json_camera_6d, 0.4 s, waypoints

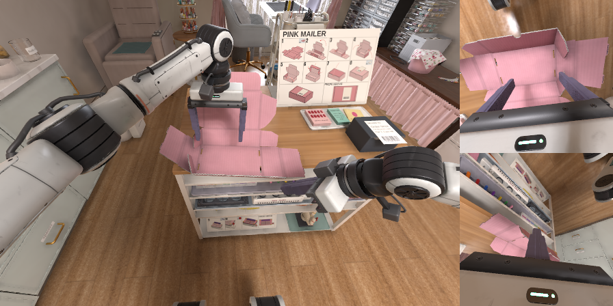R 153 96 490, -42 26 87, -70 51 -50, 0. L -33 -53 571, 0 67 74, -100 -3 2, 120. Base. Head -3 48. Camera 1182, 0 -67 -74
{"right": {"position": [0.153, 0.096, 0.490], "rotation": [0.574, 0.818, 0.030, -0.703, 0.511, -0.495], "gripper": 0.000}, "left": {"position": [-0.033, -0.053, 0.571], "rotation": [-0.037, 0.739, -0.673, -0.999, -0.030, 0.021], "gripper": 0.120}, "base": [0.000, 0.000, 0.000], "head": [-0.053, 0.838]}

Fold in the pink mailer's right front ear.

{"right": {"position": [0.149, 0.114, 0.503], "rotation": [0.597, 0.794, 0.114, -0.649, 0.562, -0.512], "gripper": 0.000}, "left": {"position": [-0.029, -0.008, 0.626], "rotation": [-0.044, 0.746, -0.665, -0.999, -0.032, 0.030], "gripper": 0.120}, "base": [0.000, 0.000, -0.001], "head": [-0.052, 0.838]}
